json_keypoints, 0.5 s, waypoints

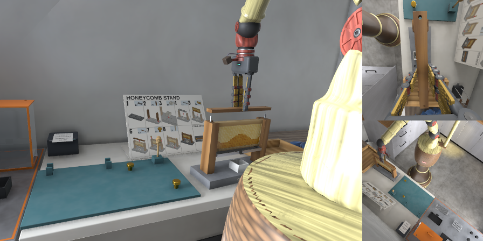R 475 -439 1137, -1 -8 -100, 96 -29 1, 31. Base. Camera 23 361 1272, 67 -70 -24, -71 -70 7
{"arm": {"points": [476.8, -429.9, 1256.3, 450.8, -431.6, 1136.4, 499.6, -446.3, 1136.9]}, "base": [0.0, 0.0, 0.000]}

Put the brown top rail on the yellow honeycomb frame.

{"arm": {"points": [476.7, -429.8, 1240.1, 465.2, -435.9, 1120.3, 484.8, -441.8, 1120.5]}}
